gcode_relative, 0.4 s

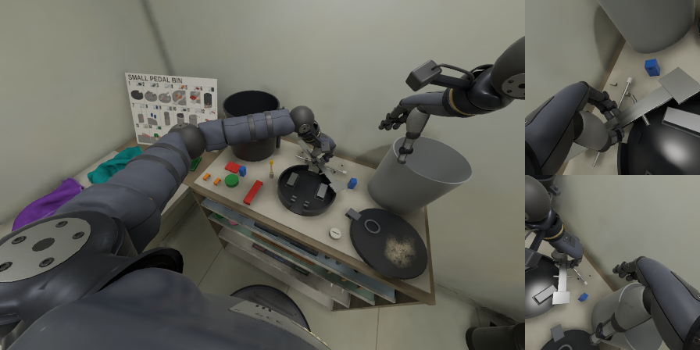R 536 -114 282, 0 0 -100, 96 30 0, 96, tips 15 -12 123, 21 106 124, 4 106 125, -13 107 122, -28 104 102. L 617 25 73, 0 -1 -100, -73 68 -1, 19, tips 15 -29 124, 24 -63 125, 7 -63 125, -10 -42 56, -22 -42 51. Base. Camera 120 31 546, 58 26 -77, 41 -91 0

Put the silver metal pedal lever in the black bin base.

T2 G91 G1 X-36.2 Y4.9 Z0.5 A0.0 B0.0 C-15.8 S4.1
